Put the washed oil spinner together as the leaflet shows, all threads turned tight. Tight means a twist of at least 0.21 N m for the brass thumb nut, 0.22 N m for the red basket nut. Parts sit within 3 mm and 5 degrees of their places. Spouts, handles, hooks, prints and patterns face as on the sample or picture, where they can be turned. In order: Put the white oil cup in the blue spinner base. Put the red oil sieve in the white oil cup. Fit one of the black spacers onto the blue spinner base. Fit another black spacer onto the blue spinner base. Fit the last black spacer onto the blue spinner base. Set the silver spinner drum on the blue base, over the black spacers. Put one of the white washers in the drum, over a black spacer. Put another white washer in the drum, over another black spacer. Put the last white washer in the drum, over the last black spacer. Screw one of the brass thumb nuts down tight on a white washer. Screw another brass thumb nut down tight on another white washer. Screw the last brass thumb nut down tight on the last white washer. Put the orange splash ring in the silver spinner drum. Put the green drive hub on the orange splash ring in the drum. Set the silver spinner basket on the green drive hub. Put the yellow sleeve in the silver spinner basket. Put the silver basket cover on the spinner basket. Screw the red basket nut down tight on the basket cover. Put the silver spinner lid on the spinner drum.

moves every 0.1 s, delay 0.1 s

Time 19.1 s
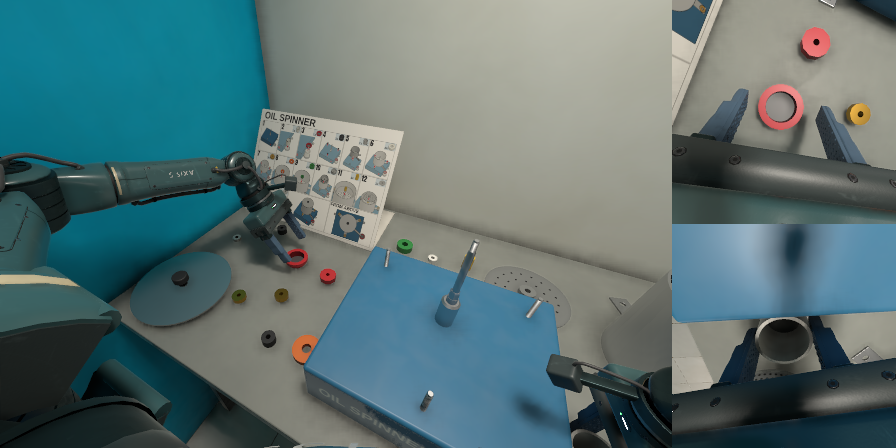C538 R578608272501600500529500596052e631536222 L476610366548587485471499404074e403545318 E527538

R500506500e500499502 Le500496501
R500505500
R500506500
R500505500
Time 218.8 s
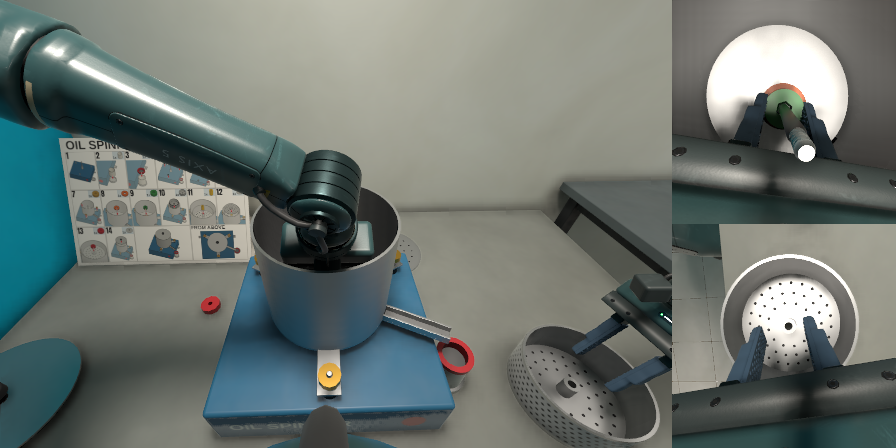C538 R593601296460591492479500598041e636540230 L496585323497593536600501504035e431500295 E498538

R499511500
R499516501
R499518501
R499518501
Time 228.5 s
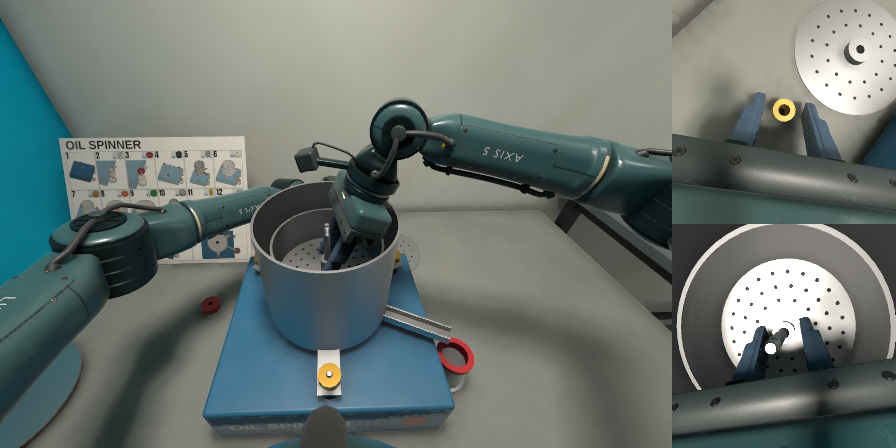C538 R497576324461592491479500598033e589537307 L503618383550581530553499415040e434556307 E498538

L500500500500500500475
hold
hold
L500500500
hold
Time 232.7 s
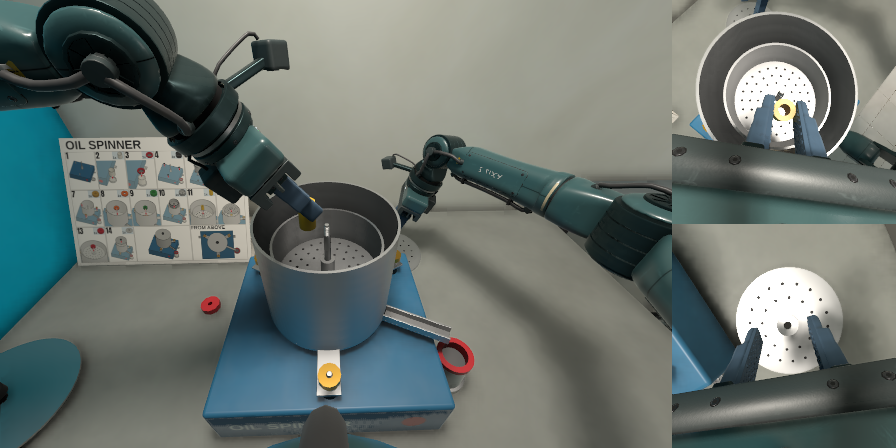C538 R533606379467594509528500596049e587549308 L492550319549582531554500416021e393513282 E498538

R500520500500503500500
R500510500
R500503500
hold
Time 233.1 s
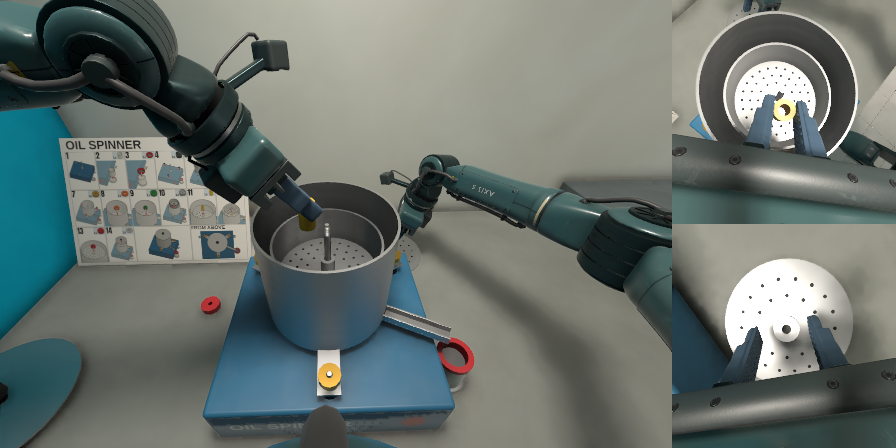C538 R533613379468594511531500595049e586554308 L492550320549582531554500416021e393513282 E498538

hold
L502500502
L506501505
L511502508
L513502509
L511501508
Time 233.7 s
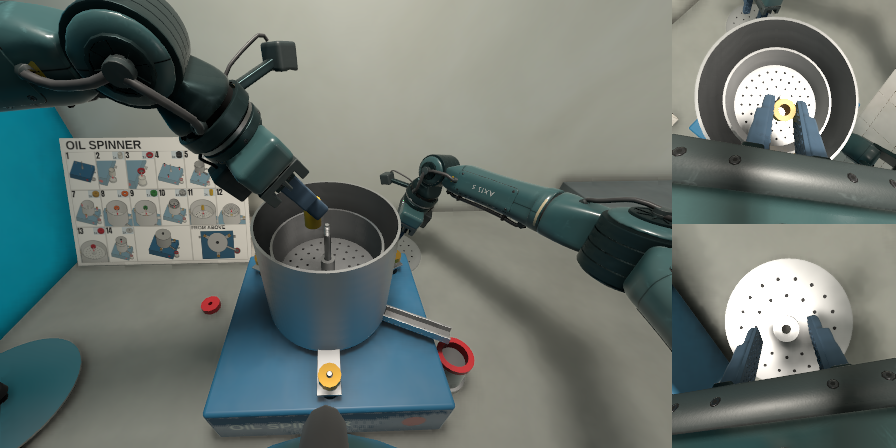C538 R533613379468594511531500595049e586554308 L495550322549582531554500416021e396512285 E498538

L508501505
L505502502
L502504501
L500507500
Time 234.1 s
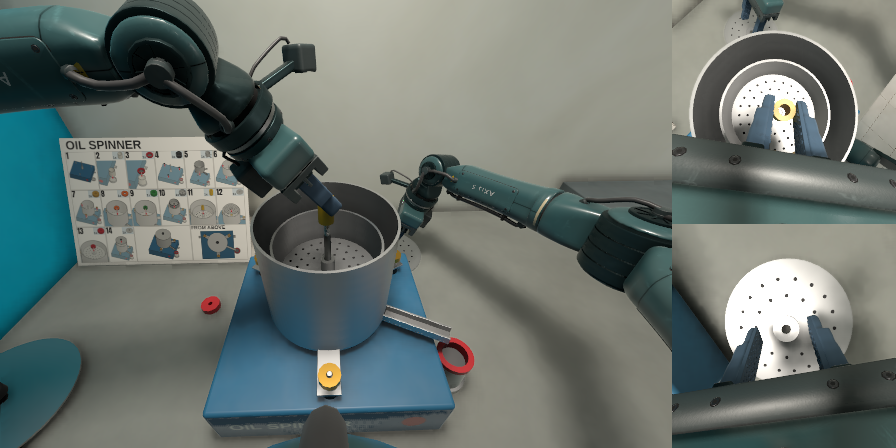C538 R533613379468594511531500595049e586554308 L498551324549582531554500416021e398512287 E498538

L499510500
L500512500
L500514500
L500516500
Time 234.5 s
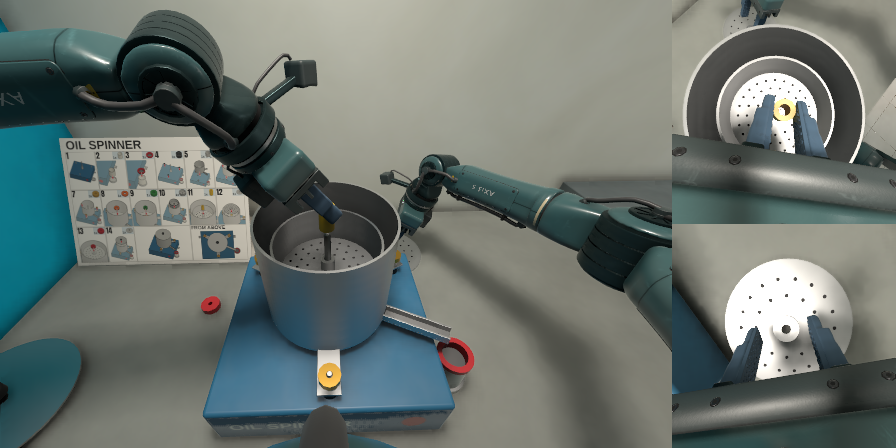C538 R533613379468594511531500595049e586554308 L498555324549581531554500416021e398514288 E498538

L500518500
L500521500
L500522500e499506502
L499518500
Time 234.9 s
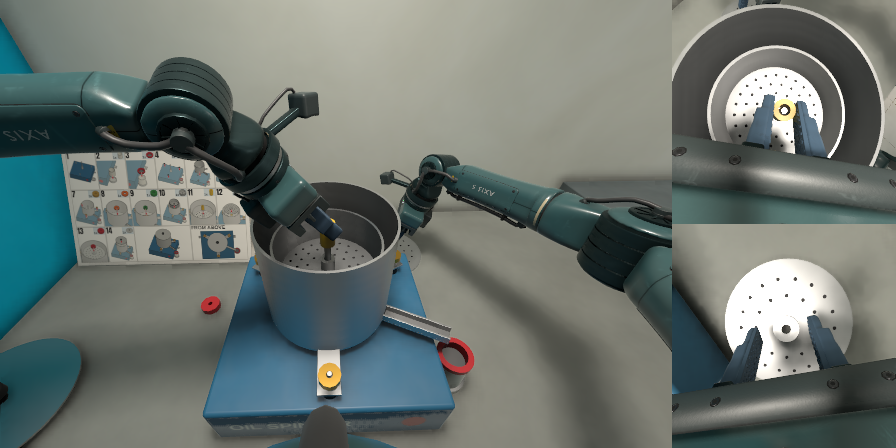C538 R533613379468594511531500595049e586554308 L498562324549581531554500416021e398517289 E498538

L500514500
L500510500
L500506500
L500503500
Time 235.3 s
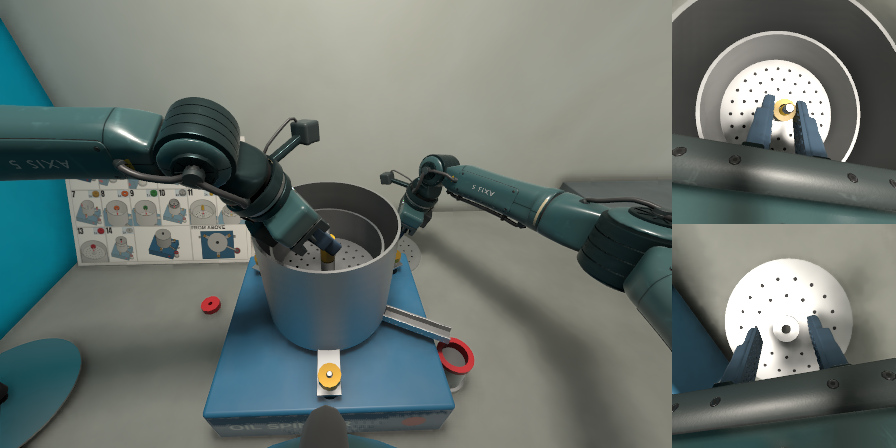C538 R533613379468594511531500595049e586554308 L498569324549581531554500416021e398519289 E498538

hold
hold
L500500500500500500500
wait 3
R500503500 L500500500500500500513
R500508500
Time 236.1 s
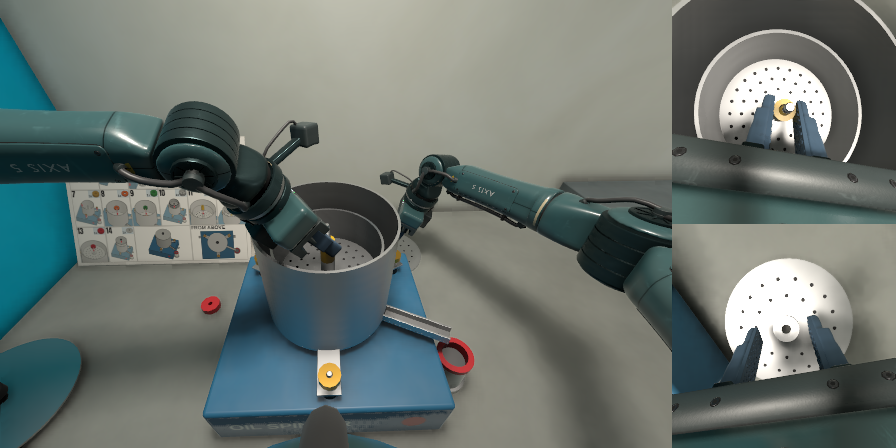C538 R533613379468594511531500595049e586554308 L498569324549581531554500416021e398519289 E498538

R500513500
R500516500
R500514500
R500510500
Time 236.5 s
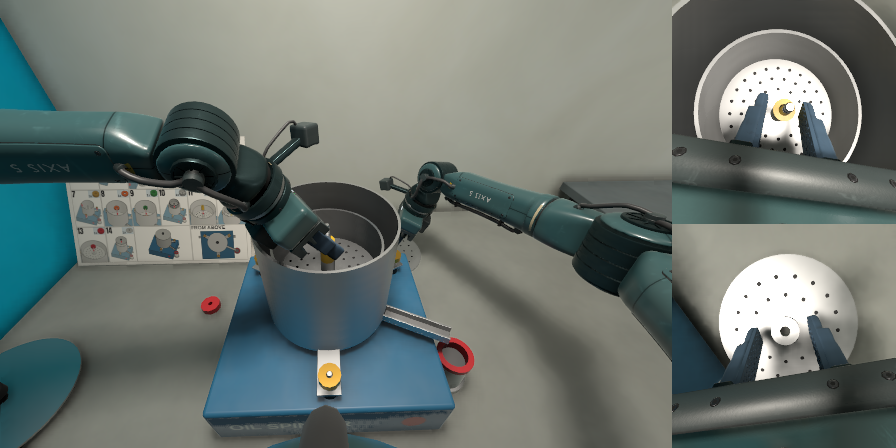C538 R533618379468594511531500595049e585557308 L498569324549581531554500416034e397519289 E498538

R500505500
hold
hold
R500500500500500500470
hold
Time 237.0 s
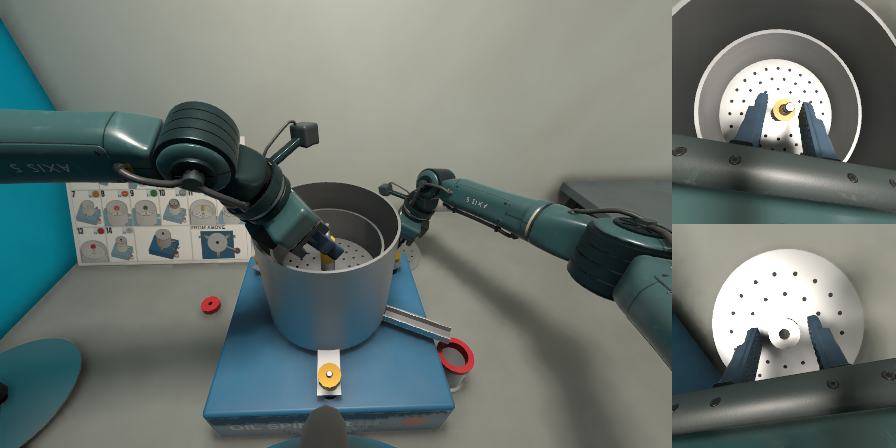C538 R533620379468594511531500595049e585557308 L498569324549581531554500416034e397519289 E498538

hold
hold
hold
hold
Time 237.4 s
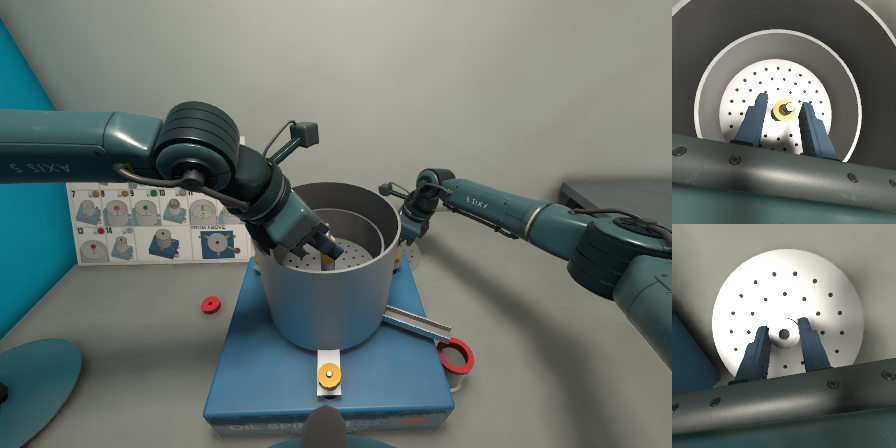C538 R533620379468594511531500595030e585557308 L498569324549581531554500416034e397519289 E498538

hold
hold
R500493500 L500495500
R500485500 L500487500
R500471501 L500473500
